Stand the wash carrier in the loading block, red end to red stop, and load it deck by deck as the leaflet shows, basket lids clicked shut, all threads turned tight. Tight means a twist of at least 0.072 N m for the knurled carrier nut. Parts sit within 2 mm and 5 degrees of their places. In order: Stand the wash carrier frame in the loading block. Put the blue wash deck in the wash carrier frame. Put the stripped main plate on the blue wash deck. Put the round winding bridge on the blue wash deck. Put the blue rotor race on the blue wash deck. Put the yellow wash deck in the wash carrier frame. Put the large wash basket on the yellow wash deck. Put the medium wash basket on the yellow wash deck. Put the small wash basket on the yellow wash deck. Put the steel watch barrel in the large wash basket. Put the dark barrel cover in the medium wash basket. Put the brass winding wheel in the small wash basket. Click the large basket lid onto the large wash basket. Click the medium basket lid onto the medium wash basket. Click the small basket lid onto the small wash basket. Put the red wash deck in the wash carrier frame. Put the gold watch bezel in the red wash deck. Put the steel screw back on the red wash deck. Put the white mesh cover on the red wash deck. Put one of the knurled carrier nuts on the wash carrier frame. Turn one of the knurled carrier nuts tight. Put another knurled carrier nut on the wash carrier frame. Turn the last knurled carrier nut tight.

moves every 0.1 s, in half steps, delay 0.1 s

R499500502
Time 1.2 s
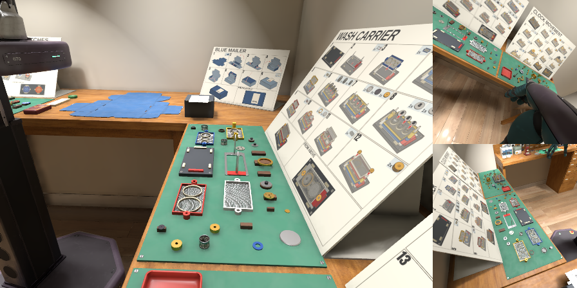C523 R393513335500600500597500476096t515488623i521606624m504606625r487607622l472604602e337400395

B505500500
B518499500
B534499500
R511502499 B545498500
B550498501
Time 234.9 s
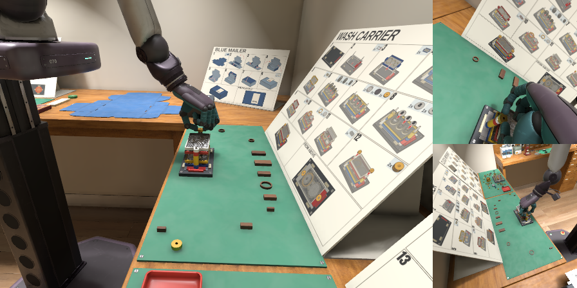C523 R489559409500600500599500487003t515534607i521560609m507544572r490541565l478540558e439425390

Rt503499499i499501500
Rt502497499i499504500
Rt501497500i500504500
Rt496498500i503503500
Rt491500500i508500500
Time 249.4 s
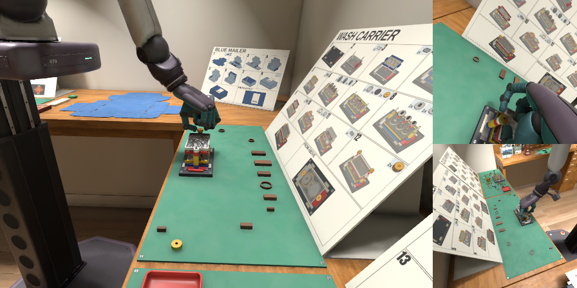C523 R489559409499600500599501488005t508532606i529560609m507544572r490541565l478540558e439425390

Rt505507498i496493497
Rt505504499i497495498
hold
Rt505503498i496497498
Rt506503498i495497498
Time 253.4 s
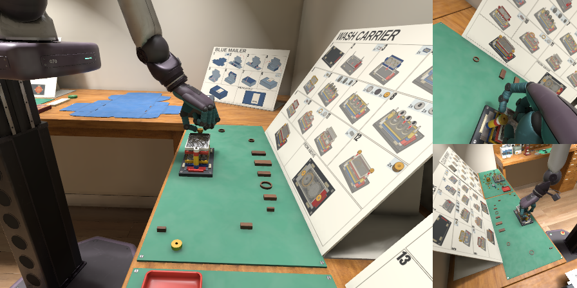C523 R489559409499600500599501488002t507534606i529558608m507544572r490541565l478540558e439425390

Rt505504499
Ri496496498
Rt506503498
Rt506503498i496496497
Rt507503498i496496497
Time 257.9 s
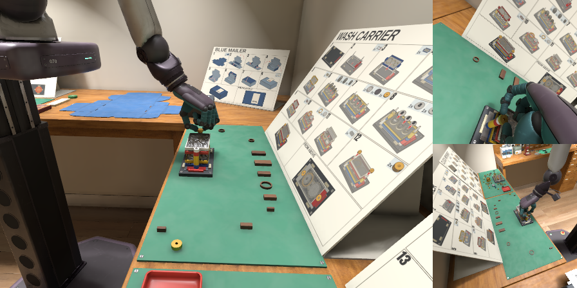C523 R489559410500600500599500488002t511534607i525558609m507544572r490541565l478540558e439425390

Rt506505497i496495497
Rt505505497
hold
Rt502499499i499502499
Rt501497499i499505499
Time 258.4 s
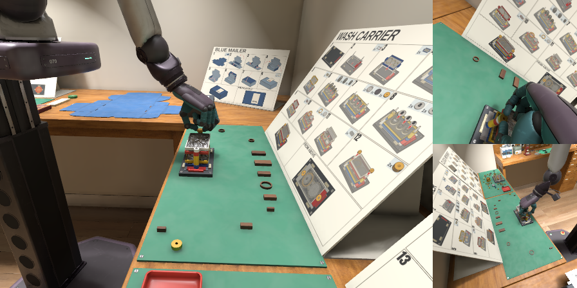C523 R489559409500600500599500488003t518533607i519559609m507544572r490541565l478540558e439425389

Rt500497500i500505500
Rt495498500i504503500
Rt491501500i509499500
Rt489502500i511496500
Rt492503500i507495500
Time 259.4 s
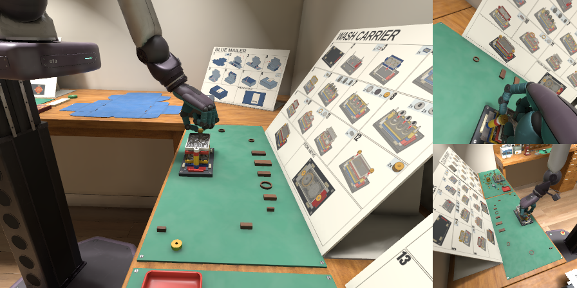C523 R489559410500600500599501488000t508536606i527556608m507544572r490541565l478540558e439425390

Rt505503499i496496498
Rt506503498i496496497
Rt507503498i495497497
Rt507503497i495496497
Rt507504497i496496497
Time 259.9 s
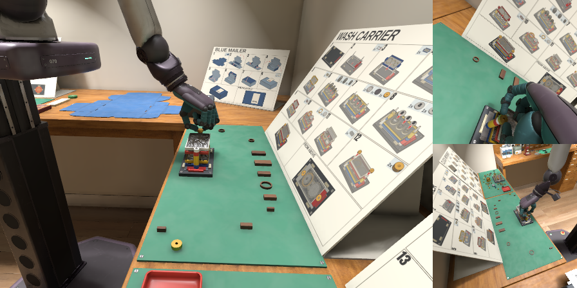C523 R489559409500600500599500488002t512534607i524558609m507544572r490541565l478540558e439425390

Ri497495497
Rt505504498
Rt503499500i499500500
Rt502498499i499503499
Rt502497499i500504499
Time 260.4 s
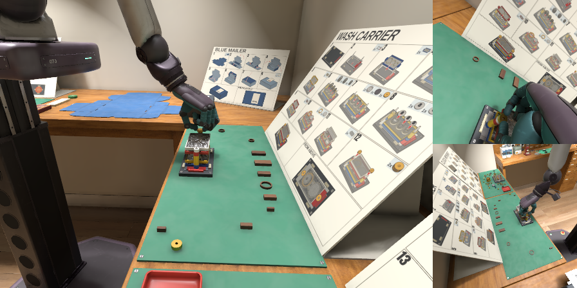C523 R489559409500600500599500488004t518533607i518559609m507544572r490541565l478540558e439425390

Rt498498500i502504500
Rt493499500i507501500
Rt489502500i510497500
Rt490503500i509496500
Rt495504500i504495500
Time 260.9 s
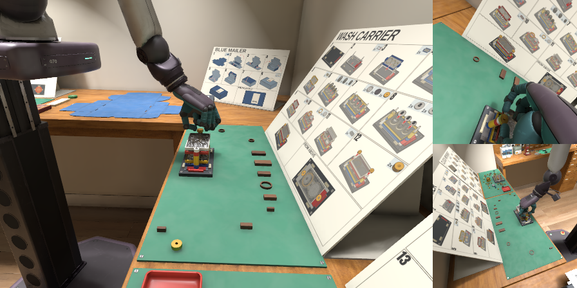C523 R489559410499600500599501488007t512531606i525563608m507544572r490541565l478540558e439425390

Rt500505500i499494499
Rt504507499i496492498
Rt505505499i496494498
Rt505504499
Ri496496498
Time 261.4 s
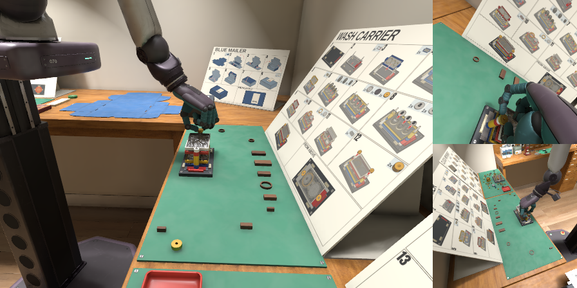C523 R489559409500600500599500488000t509536607i527556608m507544572r490541565l478540558e439425390

Rt506503498i496497498
Rt507503498i496497498
Rt507503497i495497497
Rt507504497
Rt507504497i496495497
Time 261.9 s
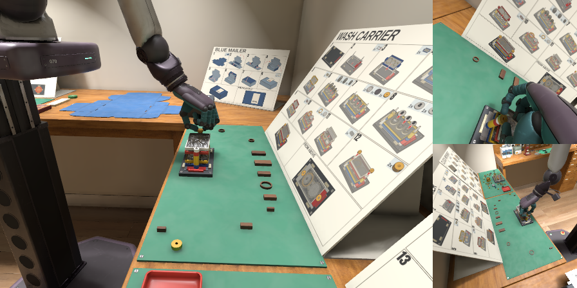C523 R489559409500600500599500488002t512534607i523558609m507544572r490541565l478540558e439425390

hold
Rt503499499i498499500
Rt502499499i499502500
Rt501497499i499504500
Rt499498500i501504500
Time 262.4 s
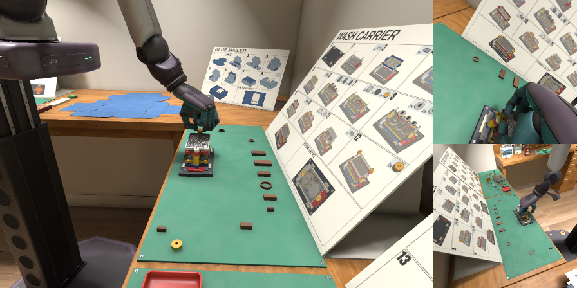C523 R489559409500600500599500488004t518533606i518560609m507544572r490541565l478540558e439425389

Rt495499500i506502500
Rt490501501i509499500
Rt489502500i510496500
Rt493503500i506495500
Rt498505499i501494499
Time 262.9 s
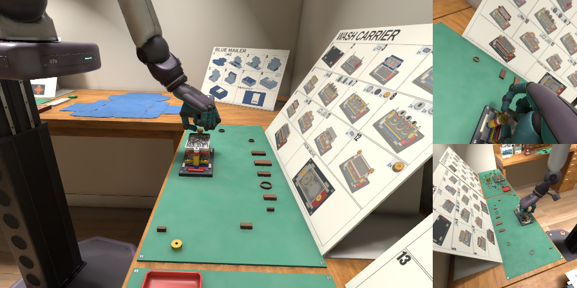C523 R489559410499600500599501488006t510532606i526562609m507544572r490541565l478540558e439425390

Rt503507499i497493498
Rt505507499i496493498
Rt505504499
Ri496496498
Rt506503498
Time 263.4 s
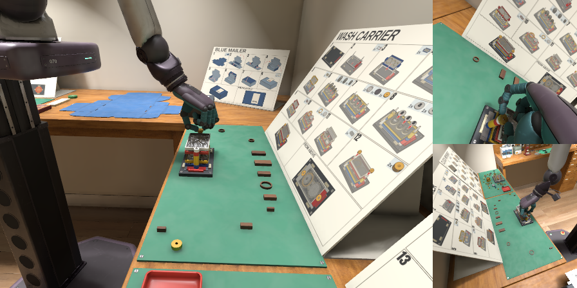C523 R489559409500600500599500488000t509536607i528556609m507544572r490541565l478540558e439425390

Rt506503498i495497497
Rt507503498i495496497
Rt507504498i495496497
Rt507504497i496495497
Ri497495497
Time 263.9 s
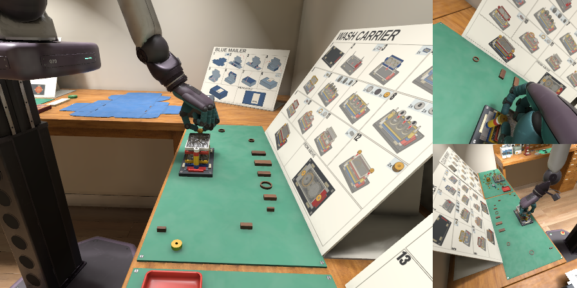C523 R489559409500600500599500488002t514534607i522559609m507544572r490541565l478540558e439425390

Rt505504498
Rt502499499i499501499
Rt502497499i499504499
Rt501497500i500505500
Rt497498500i504503500
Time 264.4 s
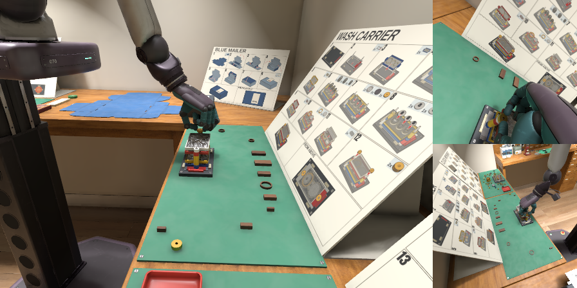C523 R489559409499600500599501488005t519532606i518560608m507544572r490541565l478540558e439425389

Rt492500500i508500500
Rt488502500i510497500
Rt490503500i507496500
R498500499t496504500i503495500
Rt502506500i499493499
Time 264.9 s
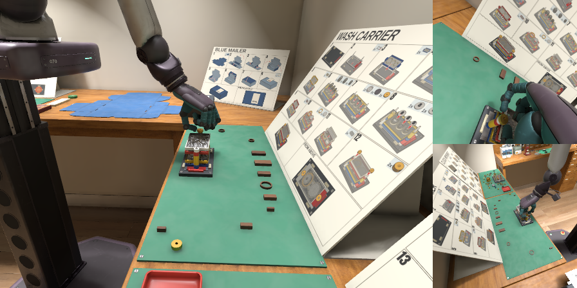C523 R489559410499600500599501488005t508532606i528561609m507544572r490541565l478540558e439425390

Rt505507499i496492498
Rt505505499
hold
Rt505503499i496497498
Rt506503498
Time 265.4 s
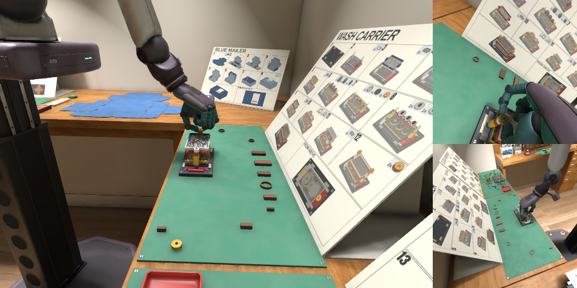C523 R489559409500600500599500488000t509536607i527556609m507544572r490541565l478540558e439425390

Rt507503498i495497498
Rt507504497i496497497
Rt507504497i496496497
Rt506504497i496495497
Rt506504498
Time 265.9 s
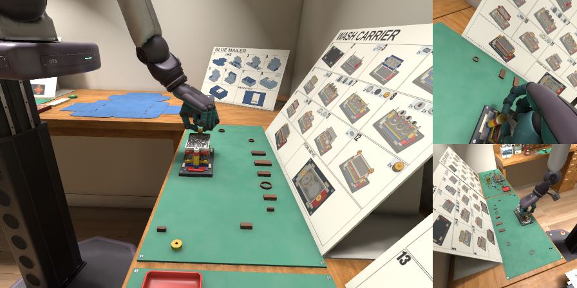C523 R489559409500600500599500488002t514534607i522559609m507544572r490541565l478540558e439425389

Rt503499499i498500499
Rt502498499i499503500
Rt502497499i500505500
Rt499498500i502504500
Rt494500500i506501500
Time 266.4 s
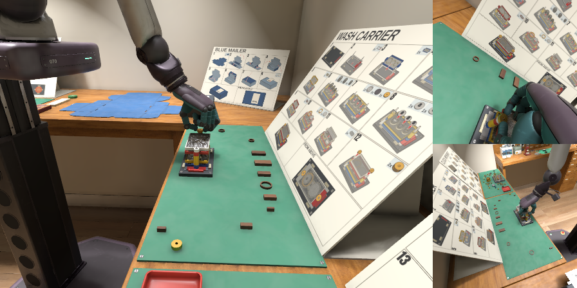C523 R489559409499600500599501488006t519531606i518562609m507544572r490541565l478540558e439425389

Rt489502501i510497500
Rt489503500i509496500
Rt493503500i505495500
Rt500505499i500494499
Rt504507499i496493498
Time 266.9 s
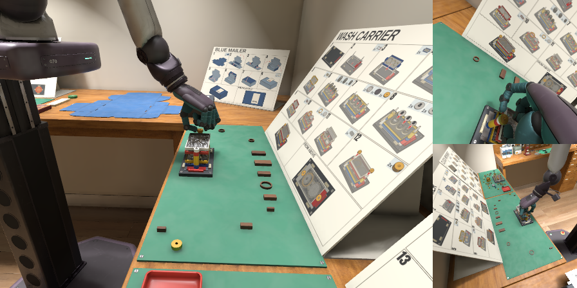C523 R489560409499600500599501488004t507533606i529560609m507544572r490541565l478540558e439425390

Rt505507499i496493498
Rt505504499i497496498
Ri497496498
Rt506503498i496496498
Rt507503498i496497498
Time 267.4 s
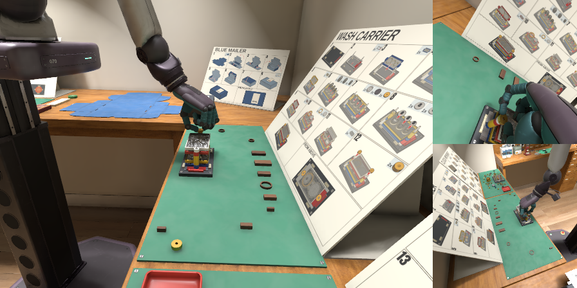C523 R490559409500600500599500487000t509536607i527556609m507544572r490541565l478540558e439425390

Rt507503497i495497497
Rt507504497
Rt507504497i496496497
Rt506505497
Rt505505497
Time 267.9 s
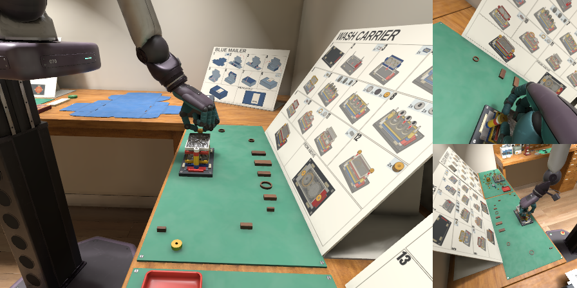C523 R489559409500600500599500488003t515534607i521559609m507544572r490541565l478540558e439425389

Rt502499499i498502500
Rt502497499i499504500
Rt500497500i500505500
Rt496498500i505503500
Rt491501500i509499500
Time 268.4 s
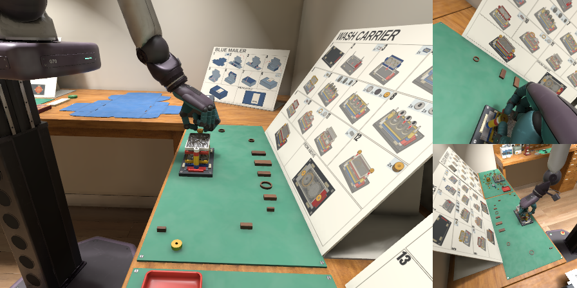C523 R489559410499600500599501488007t519531606i518563609m507544572r490541565l478540558e439425389

Rt488502500i510496500
Rt491503500i506495500
Rt497504500i502495499
Rt503506499i498493498
Rt505507499i496493498
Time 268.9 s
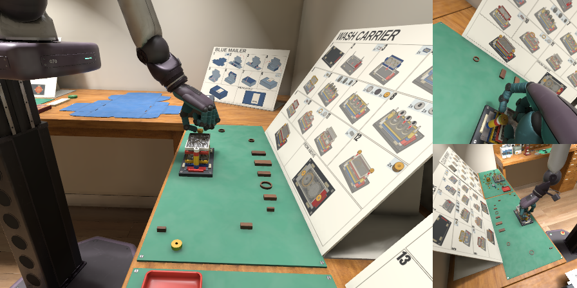C523 R489560409499600500599501488003t507533606i529559608m507544572r490541565l478540558e439425390

Rt505505499
Ri496496499
Rt505503498i496496498
Rt506503498i496496498
Rt507503497i496496497
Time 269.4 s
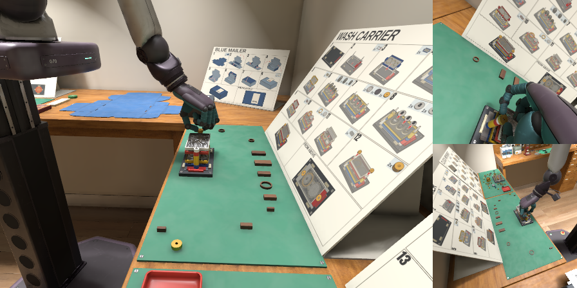C523 R490559409500600500599500488001t510535607i526557609m507544572r490541565l478540558e439425390

Rt507504497i495496497
Rt506504497i495496497
Rt505504497
Rt505505498
Rt503499500i499501500
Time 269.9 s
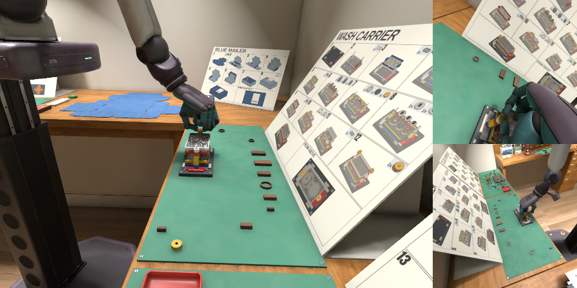C523 R489559409500600500599500488003t516534607i519559609m507544572r490541565l478540558e439425389

Rt503498499i499504499
Rt501497499
Rt498498500i503503500
Rt492499500i507500500
Rt489502500i510498500
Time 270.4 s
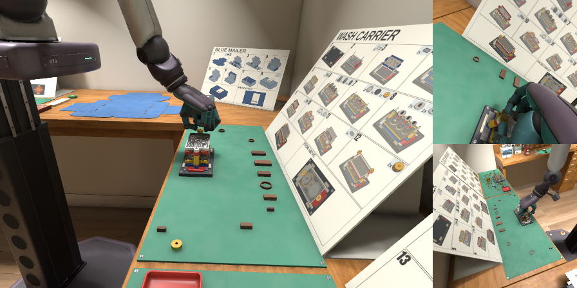C523 R490560410499600500599501488008t519531606i518563608m507544572r490541565l478540558e439425389

Rt489503500i508496500
Rt495504500i504495500
Rt501505500i499494499
Rt505507499i496493498
Rt506505499i496494498
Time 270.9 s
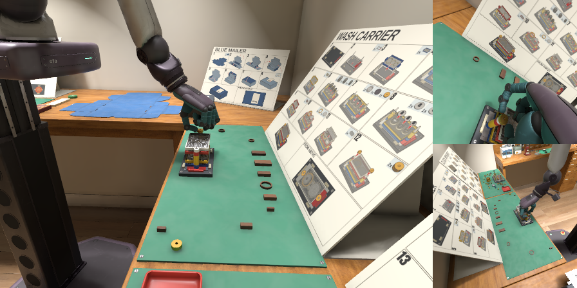C523 R489559409499600500599501488001t507535606i528558608m507544572r490541565l478540558e439425390

hold
Ri497496498
Rt505503498i496497498
Rt506503498i495497498
Rt507503498
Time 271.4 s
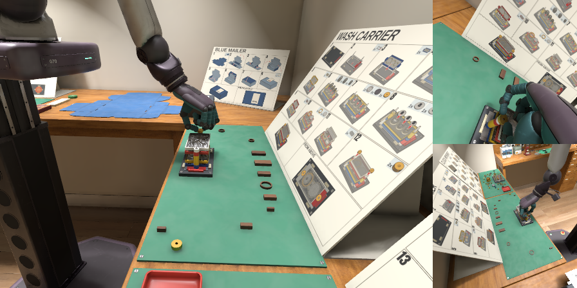C523 R490559409500600500599500488001t510535607i526557609m507544572r490541565l478540558e439425390

Rt507504497i496496497
Rt507504497i497496497
Ri497495497
Rt504499499i498500499
Rt503498499i499502500
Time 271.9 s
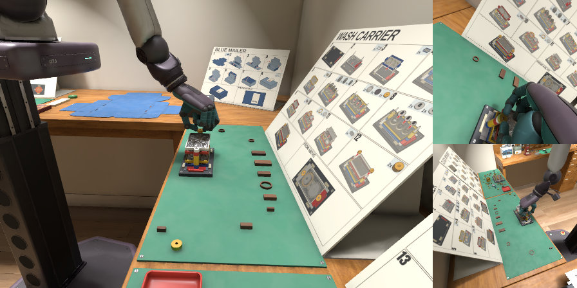C523 R489559409500600500599500488003t517533607i519559609m507544572r490541565l478540558e439425389

Rt502497499i499504500
Rt499498500i501504500
Rt494499500i505502500
Rt490501500i510499500
Rt489502500i510496500
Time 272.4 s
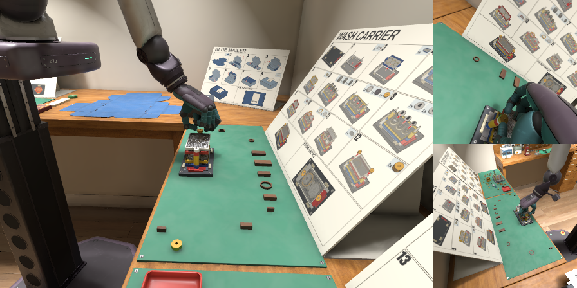C523 R490560410499600500599501488008t517531606i519563609m507544572r490541565l478540558e439425389

Rt493503500i506495500
Rt498505500i500494499
Rt503507499i496493498
Rt505507499i496493498
Rt505504499
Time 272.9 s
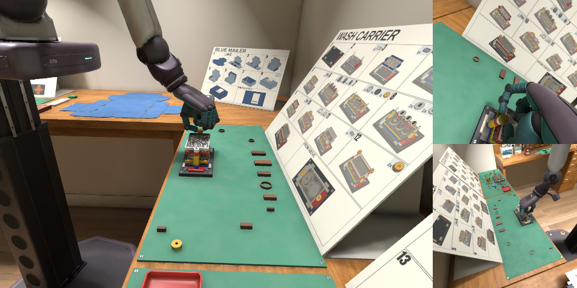C523 R489559409499600500599501488000t508536606i527557608m507544572r490541565l478540558e439425390

Ri497496498
Rt506503498i496496498
Rt507503498i496497498
Rt508503498i496497498
Rt508504497i496497497
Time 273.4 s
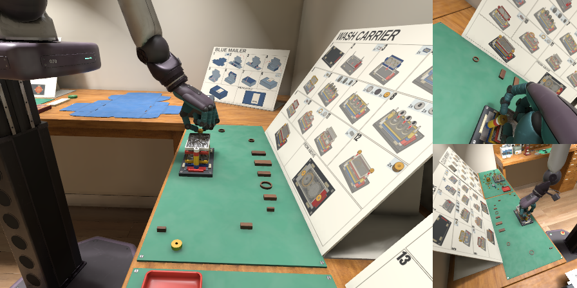C523 R490559409500600500599500488001t510534607i525557609m507544572r490541565l478540558e439425390

Rt507504497i495496497
Rt506505497
hold
Rt502499499i499501500
Rt502497499i499504500
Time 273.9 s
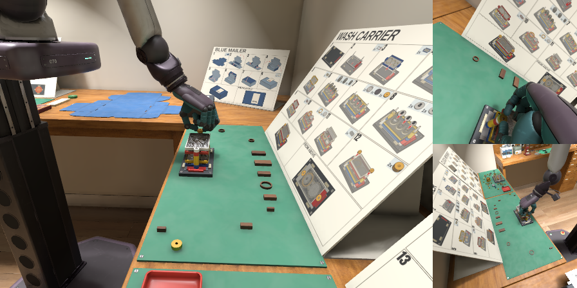C523 R489559409500600500599500488003t518533607i518559608m507544572r490541565l478540558e439425389

Rt501497500i500505500
Rt497498500i504503500
Rt491500500i508500500
Rt488502500i510497500
Rt490503500i507495500
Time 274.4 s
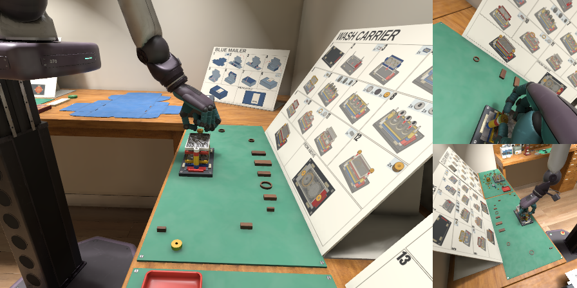C523 R489560410499600500599501488008t516531606i522563609m507544572r490541565l478540558e439425390

Rt496504500i503495499
Rt502506500i498493499
Rt505507499i496493498
Rt505505499
Ri497496498
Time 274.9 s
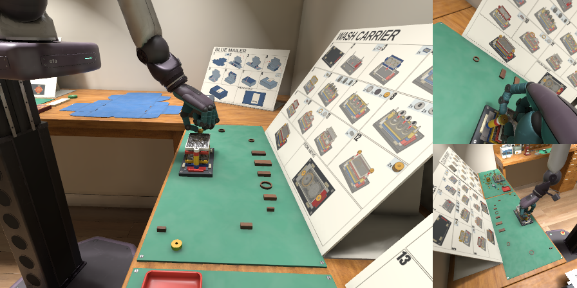C523 R490559409500600500599500488000t508536606i527556608m507544572r490541565l478540558e439425390

Rt505503498i496496498
Rt506503498
Rt507503498i496496498
Rt507504497i496496497
Rt507504497i496496497
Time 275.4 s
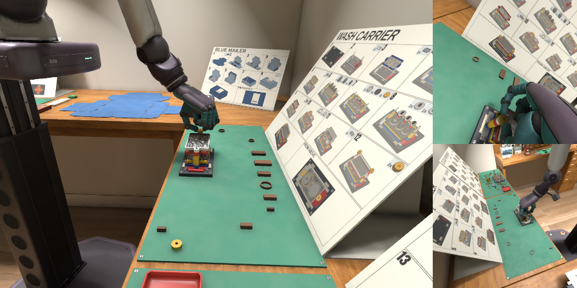C523 R490559409500600500599500487002t512534607i524558609m507544572r490541565l478540558e439425390

Rt506504497i496496497
hold
Rt503499500i498500500
Rt503498499i499503499
Rt502497499i499505499
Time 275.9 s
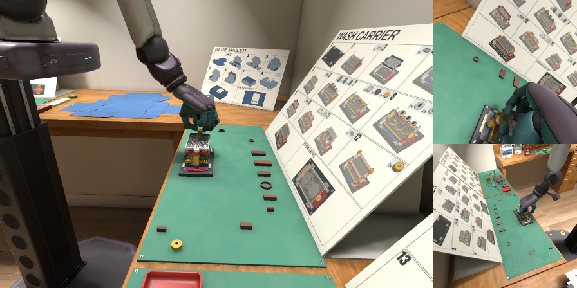C523 R489559409500600500599501488003t517533607i519559609m507544572r490541565l478540558e439425389

Rt499498500i502504500
Rt493499500i506501500
Rt489501500i510498500
Rt489502500i509496500
Rt494503500i505495500
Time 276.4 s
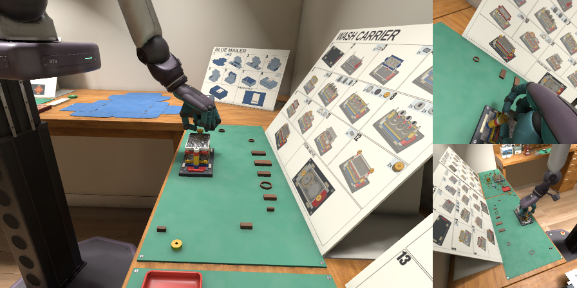C523 R489560410499600500599501488007t513531606i524563608m507544572r490541565l478540558e439425390

Rt500505500i500494499
Rt504507499i496493498
Rt505507499i496493498
Rt505504499i497496499
Ri497496498
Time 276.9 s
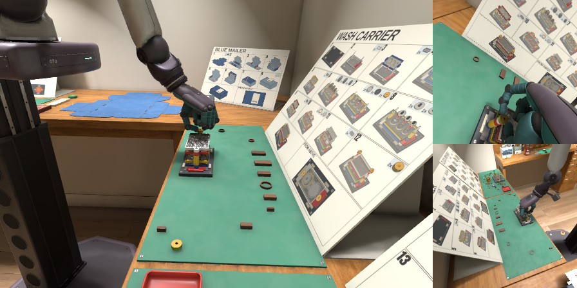C523 R489559409500600500599500488000t509536606i527556608m507544572r490541565l478540558e439425390

Rt506503498i496497498
Rt506503498i495497498
Rt507503498
Rt507504497i496496497
Rt507504497i496496497
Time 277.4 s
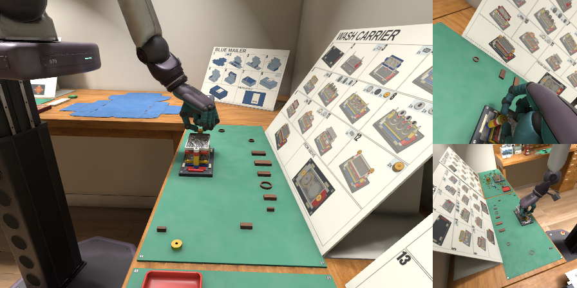C523 R489559409500600500599500488002t512534607i523558609m507544572r490541565l478540558e439425390

hold
Rt505504498
Rt503499500i499502500
Rt503497499i499505500
Rt502497499i501505500
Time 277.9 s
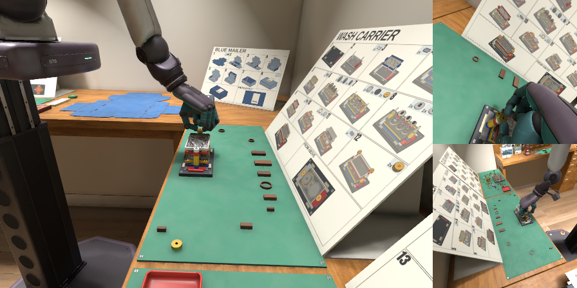C523 R489559409500600500599500488003t517533607i518559608m507544572r490541565l478540558e439425389

Rt497498500i504503500
Rt491500500i509499500
Rt488502500i510496500
Rt491503500i507495500
Rt497504500i502494499
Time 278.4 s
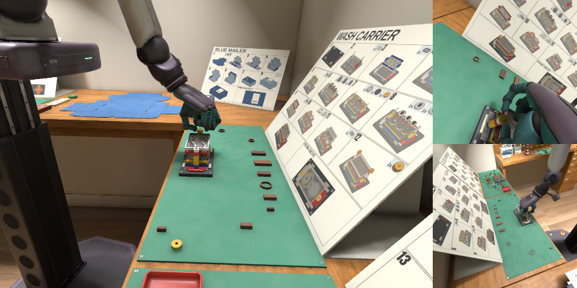C523 R489560410499600500599501488007t511531606i526562609m507544572r490541565l478540558e439425390

Rt503506500i497493499
Rt505507499i495493498
Rt505505499
Rt505504499
Rt506503498i497496498
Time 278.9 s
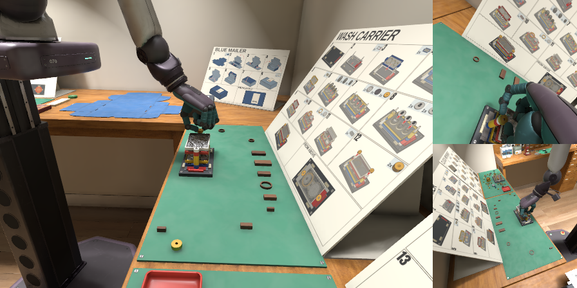C523 R489559410500600500599500488000t508536607i527556609m507544572r490541565l478540558e439425390

Rt506503498i496497498
Rt507503498i495497498
Rt507504497i495497497
Rt508504497i496496497
Ri497495497
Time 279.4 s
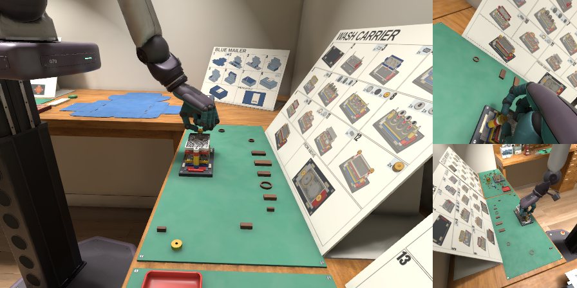C523 R489559409500600500599500488002t512534607i522559609m507544572r490541565l478540558e439425390

Rt506504498
Rt504499500i499500500
Rt504497500i499504500
hold
Rt498498500i502504500
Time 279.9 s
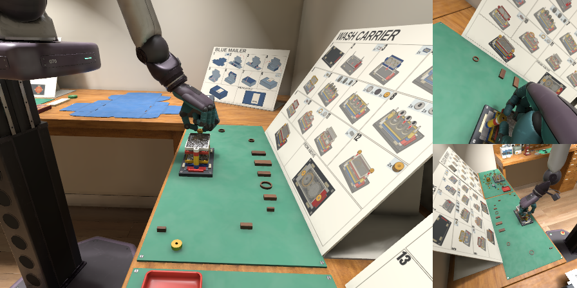C523 R489559409500600500599500488004t518533606i518560609m507544572r490541565l478540558e439425389

Rt492500500i507501500
Rt489501500i511498500
Rt490502500i509496500
Rt495503500i504495499
Rt501506499i499493498
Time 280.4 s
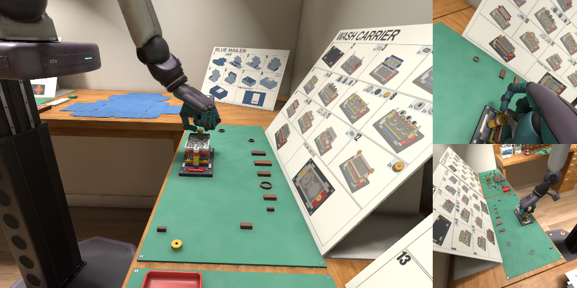C523 R489560409499600500599501488006t509532606i528561609m507544572r490541565l478540558e439425390

Rt504507499i496492498
Rt506506499i496494498
hold
Rt505503498i496496498
Rt506503498i496497498
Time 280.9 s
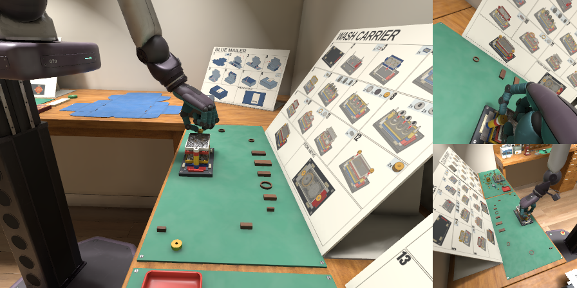C523 R489559409500600500599500488000t509536607i527556609m507544572r490541565l478540558e439425390

Rt507503498i495497498
Rt508503498i495497498
Rt508504497
Rt507504497i496495497
Rt507504497
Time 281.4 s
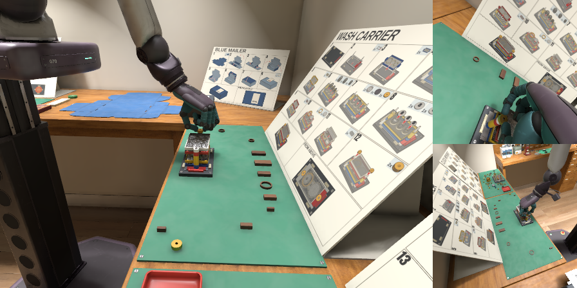C523 R489559409500600500599500488002t514534607i521559609m507544572r490541565l478540558e439425389

Rt504499500i498500499
Rt503498499i499502499
R499500502t503497500i499505500
R499498502t500497500i501504500
Rt495499500i505502500
